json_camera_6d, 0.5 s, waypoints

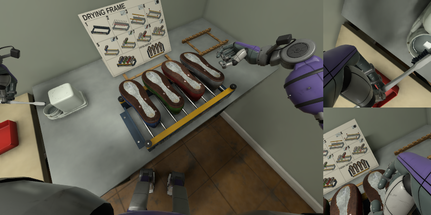R 228 -193 483, -82 30 49, -2 -87 50, 13, tips 17 27 107, 17 67 108, 6 44 74, -10 40 66. L -601 -29 451, -3 100 3, 50 4 -87, 0, tips 15 -38 124, 22 -53 125, 5 -52 125, -13 -51 121. Base. Head 6 63. Camera 535, 0 -45 -89
{"right": {"position": [0.228, -0.193, 0.483], "rotation": [-0.575, -0.400, -0.714, -0.020, -0.865, 0.501], "gripper": 0.013, "thumb": [0.017, 0.027, 0.107], "index": [0.017, 0.067, 0.108], "middle": [0.006, 0.044, 0.074], "ring": [-0.010, 0.040, 0.066]}, "left": {"position": [-0.601, -0.029, 0.451], "rotation": [0.866, 0.013, 0.500, 0.499, 0.042, -0.865], "gripper": 0.000, "thumb": [0.015, -0.038, 0.124], "index": [0.022, -0.053, 0.125], "middle": [0.005, -0.052, 0.125], "ring": [-0.013, -0.051, 0.121]}, "base": [0.000, 0.000, 0.000], "head": [0.100, 1.099]}

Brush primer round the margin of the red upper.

{"right": {"position": [0.228, -0.192, 0.483], "rotation": [-0.575, -0.400, -0.714, -0.020, -0.865, 0.501], "gripper": 0.014, "thumb": [0.017, 0.027, 0.107], "index": [0.017, 0.067, 0.108], "middle": [0.006, 0.044, 0.074], "ring": [-0.010, 0.040, 0.066]}, "left": {"position": [-0.602, -0.022, 0.464], "rotation": [0.866, 0.012, 0.501, 0.500, 0.046, -0.865], "gripper": 0.000, "thumb": [0.017, -0.072, 0.106], "index": [0.019, -0.029, 0.113], "middle": [0.004, -0.045, 0.121], "ring": [-0.011, -0.047, 0.119]}, "base": [0.000, 0.000, 0.000], "head": [0.100, 1.098]}
